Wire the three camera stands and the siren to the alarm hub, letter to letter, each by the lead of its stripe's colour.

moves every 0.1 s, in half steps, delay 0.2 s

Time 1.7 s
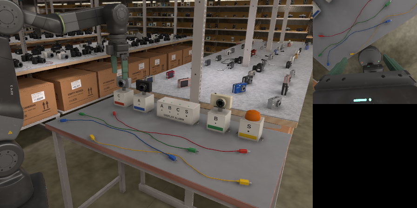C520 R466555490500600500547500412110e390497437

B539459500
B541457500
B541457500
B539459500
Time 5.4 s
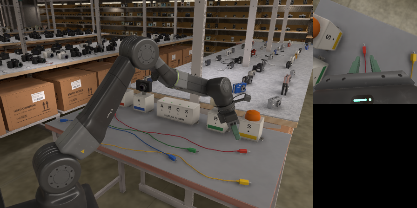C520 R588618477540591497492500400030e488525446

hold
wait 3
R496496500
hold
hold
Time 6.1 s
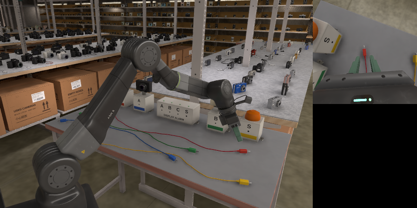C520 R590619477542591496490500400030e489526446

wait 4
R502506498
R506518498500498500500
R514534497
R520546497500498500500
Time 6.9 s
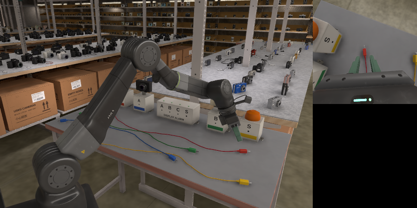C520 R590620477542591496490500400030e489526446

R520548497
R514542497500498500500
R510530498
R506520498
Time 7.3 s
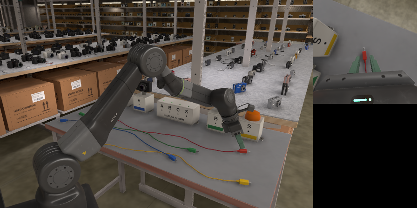C520 R594629477542591497492500400030e495532448

R502510500
hold
hold
R500498498500500498470
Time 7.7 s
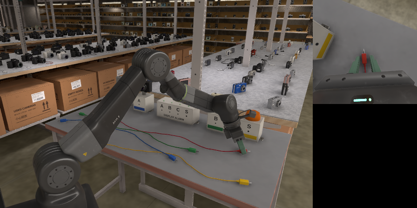C520 R596634477542591497493500400030e497535449

R500498498
hold
hold
hold
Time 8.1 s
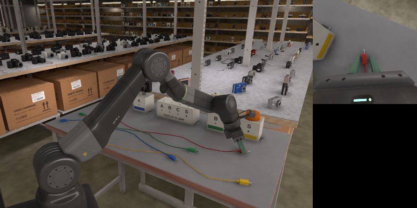C520 R596634477542590497493500400030e497535449

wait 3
R494486502
R490472506500498500500
R481452511500494500500
R471436519500490500500
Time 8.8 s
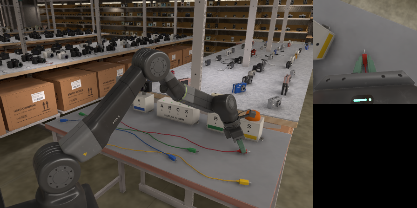C520 R596633477542590497493500400013e497534449

R453434532500482500500
R434448545500476500500
R421470557500470500500
R417488560500468500500
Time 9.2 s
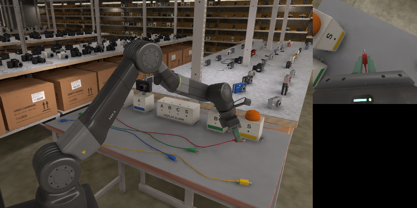C520 R589621482543590500501500400013e489526447

R415496560500468500500
R413496558500466500500
R413496558500466500500
R415496560502466500500
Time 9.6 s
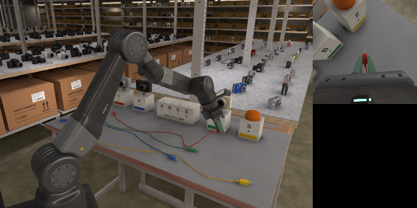C520 R571617495542590510524500403013e478519448

R415496560502468500500
R413496558500468500500
R413496558500466500500
R413494558500466500500
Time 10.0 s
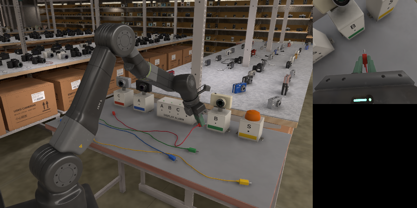C520 R553617508538590521548500412013e468514450

R413496558502466502500
R413496558502466502500
R421500561502468500500
R433504561500472500500
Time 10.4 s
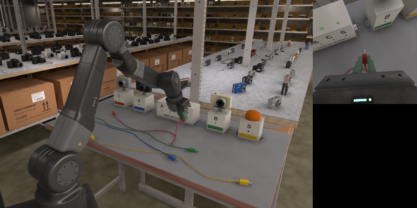C520 R533616522532590530569499428013e459512451

R463512558500480500500
R494518554502490500500
R510518539502496500500
R511512523
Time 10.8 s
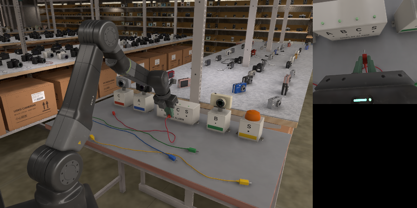C520 R520618536525590536583499444013e455513456

R506504508
R502498500
hold
hold
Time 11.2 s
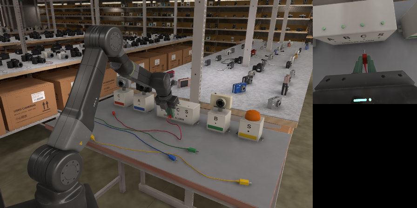C520 R522621542524590537584500445013e458517461

hold
hold
hold
R500498496
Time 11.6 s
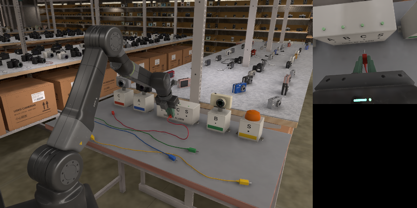C520 R522621542525590537584500445013e458517461

hold
hold
hold
hold
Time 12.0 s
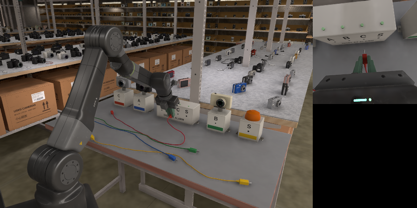C520 R522621542525590537584500445013e458517461

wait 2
R502500502
R508504508
R513510515498500502500
R515514519
R513510517
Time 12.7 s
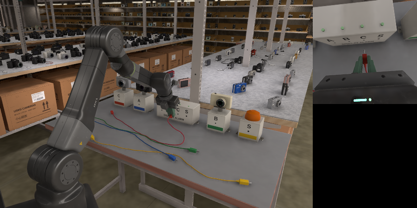C520 R523621543525590537584500445013e458518462

R510506510
R504502504
hold
hold
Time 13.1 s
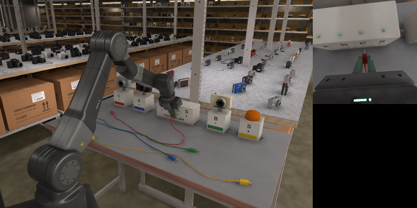C520 R526624547524590536584500445013e461522466

hold
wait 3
R502496502
R506496508
R508498510
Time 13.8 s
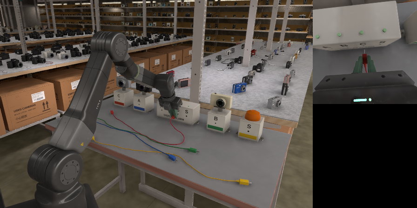C520 R526624547524590536584500445013e461522466

R509498512
R509498512
R510498510
R509496512
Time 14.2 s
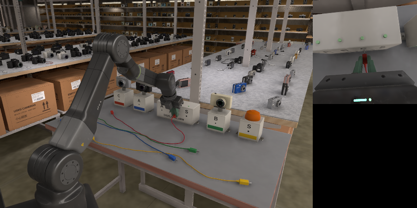C520 R528624550524590536584500445013e462524468

R513498517504500498500
R513498517
R511498515506500496500
hold
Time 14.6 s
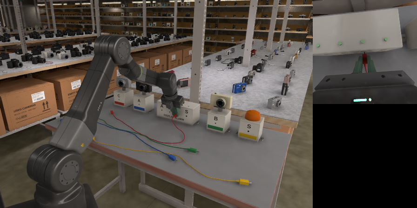C520 R529624552522591535584500445013e463526470

hold
R513498515
R513498517
R515498521506500494500
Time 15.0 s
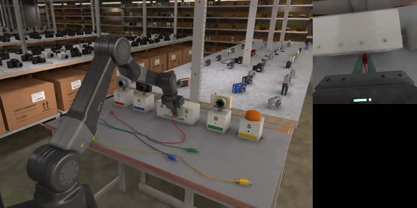C520 R529624552523591535584501445013e463526470

R517498521
R517498521508500494500
hold
hold
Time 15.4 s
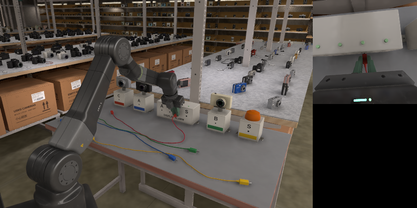C520 R529624552522591535584500445013e464527470

R509496512506500496500
R504496504504500496500
R500496498
R498496494502500498500
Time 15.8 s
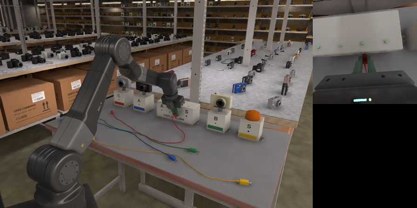C520 R529624552523591536584501446013e464526470

R496496494
hold
hold
R496496494500500500517
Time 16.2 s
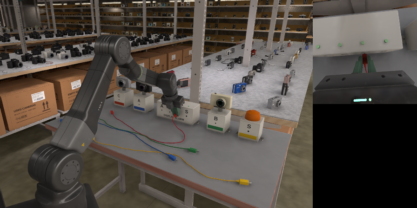C520 R529625552524590537584500445013e463525470

hold
hold
hold
hold
hold
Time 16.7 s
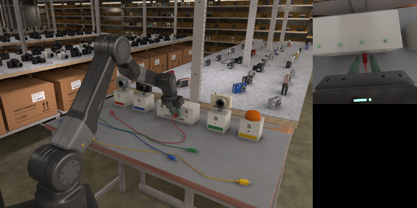C520 R529624552524590537584500445030e463525469

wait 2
R496488492
R491476484
R477458475500498500500
R461448474500494500500
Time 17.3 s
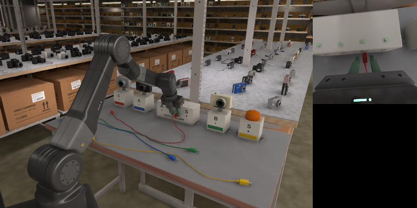C520 R528624551524590536584500445030e462524469

R434456493500484500500
R413472516500476500500
R403486530498472500500
R402490534498468502500
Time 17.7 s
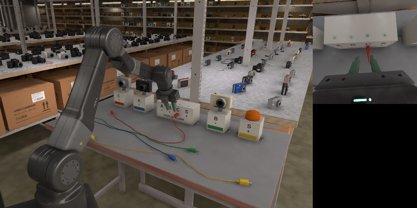C520 R520614548521590538587500451030e456517462

R402494536500468502500
R402494538500468500500
R402498536500468500500
R402502536500470502500
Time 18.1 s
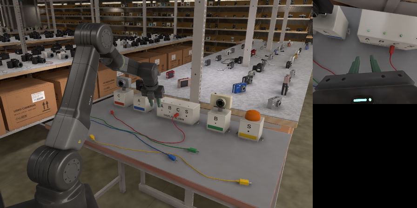C520 R498612556512590541596500472030e448515462

R402506536500470502500
R402510536502468500500
R404514534502468500500
R404516534500470500500
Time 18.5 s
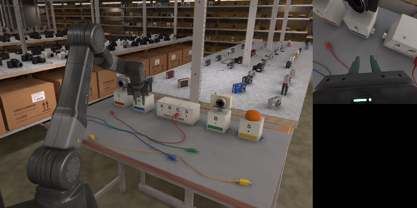C520 R477613564502591542600500495030e441516465

R404518534500470500500
R406520534500470502500
R415520530500472502500
R425520525500476500500
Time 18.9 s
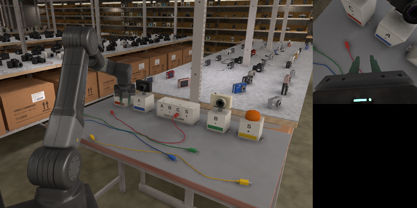C520 R455617573492591542598499519030e435519471

R447512518500482500500
R468508509500490500500
R486502503502496502500
hold
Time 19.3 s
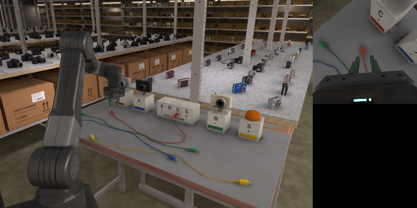C520 R439622579485591539593500537030e429523476

R502498498500500500500
hold
hold
hold
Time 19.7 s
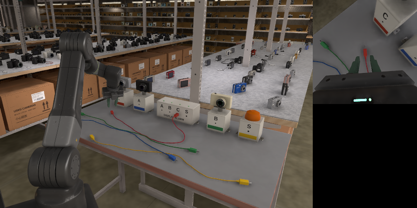C520 R437622579484591539592500538030e429524477

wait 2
R498510504
R496524510
R493540516
R493546520
R493542516
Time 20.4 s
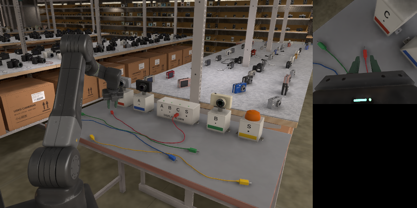C520 R437626581484591539592500538030e429526479

R496530510
R498512504
R498502500
hold
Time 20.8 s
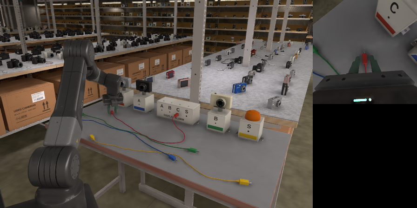C520 R436635585484591539592500538030e428531484

R500498498500502500470
hold
hold
hold
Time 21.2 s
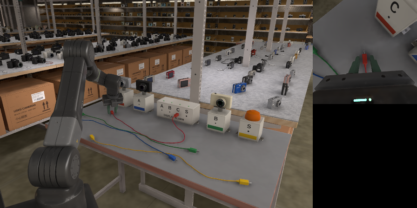C520 R436635585484591539593500537030e428532485

hold
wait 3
R500486498
R498470498500502500500
R498446500500506500500
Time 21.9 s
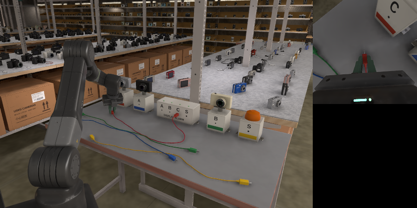C520 R436635585484591539593500537013e428532485

R496430502500512500500
R494434506502522500500
R492452510500530500500
R491474512500534500500
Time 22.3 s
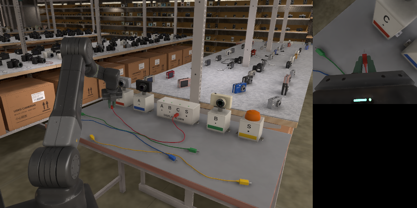C520 R435624585486591540594500533013e427528481

R491490512500536500500
R492496510502536498500
R492496510502536498500
R492496508500536500500
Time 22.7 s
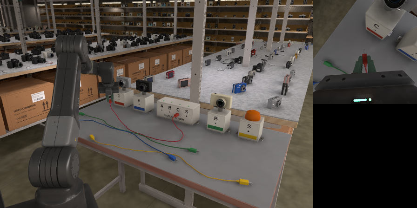C520 R434618588496591542600500508013e423526479

R492496510500536500500
R492496510500534500500
R492496508502534500500
R492496508502536500500
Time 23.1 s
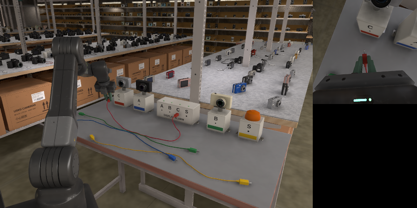C520 R432617591508591541598500481013e419528481

R494498510500536500500
R503510520500530500500
R515524533500524500500
R524532541500514500500
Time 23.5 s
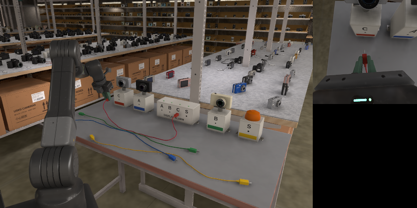C520 R430617593519591538589500455013e415532484

R528532543
R524520535
R517508523
R508500508
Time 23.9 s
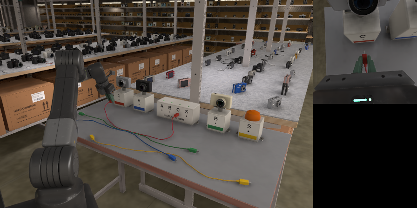C520 R434623602523591535584500445013e416543493

R502498500
hold
hold
hold
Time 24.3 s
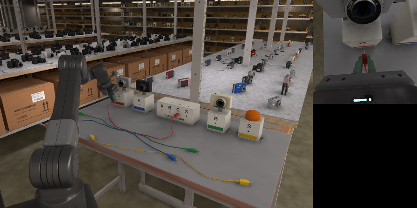C520 R437625605523591535584500445013e417547495

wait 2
R502498504
R506498510
R509498512
R509498512
R509498512
R509498512
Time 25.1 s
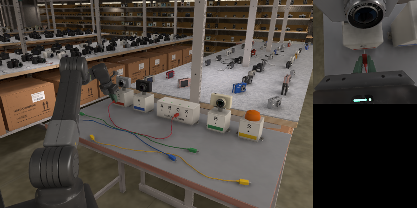C520 R438625607523591535584500445013e418550497

R509496514502500500500
R513496517
R511496517506500498500
R511496517
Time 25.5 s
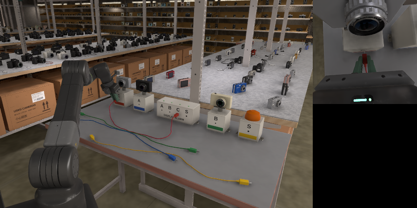C520 R439625609523591534583499445013e418554499

hold
hold
hold
R511496517508498496500
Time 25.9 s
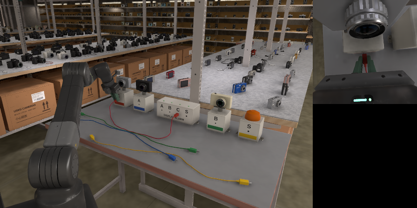C520 R439625610523591534583499445013e418556500

R513496519
R515496521
R517496523
R515496523510498496500
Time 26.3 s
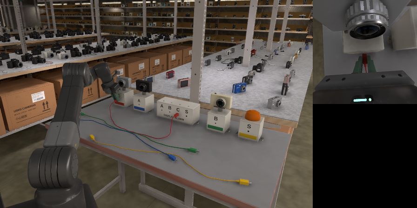C520 R440625610524591534583499445013e418556500

hold
hold
hold
R509496512508498498500
R504496504506498500500
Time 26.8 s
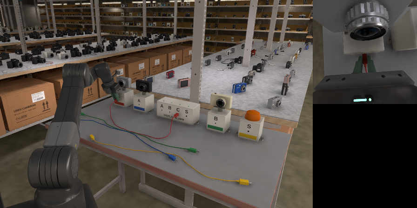C520 R440625611524591534583499445013e418557501

R500496500
R498496496502500500500
R498496494
hold
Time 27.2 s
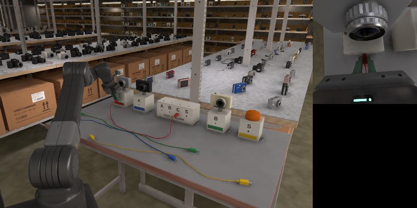C520 R440625611523591535584500445013e419555500

hold
R498496494500500500517
hold
hold
hold
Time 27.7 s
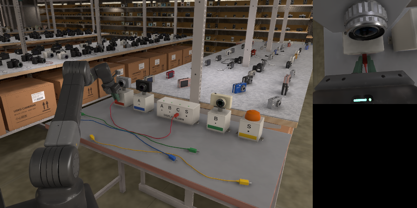C520 R440625611523590536584500445013e419554499

hold
R500500498
hold
hold
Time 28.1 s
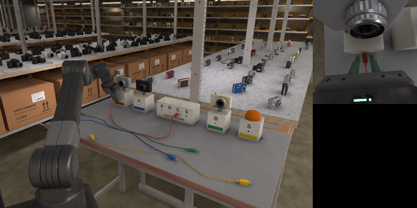C520 R440624610523590536584500445030e418553499

hold
R496486492
R489474481
R477454467500494500500
R468442457500488500500
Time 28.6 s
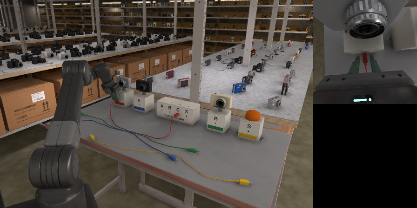C520 R439624610523591535584500445030e418553499

R466454460500478500500
R465478470500466500500
R469492479500462502500
R469494479500462502500
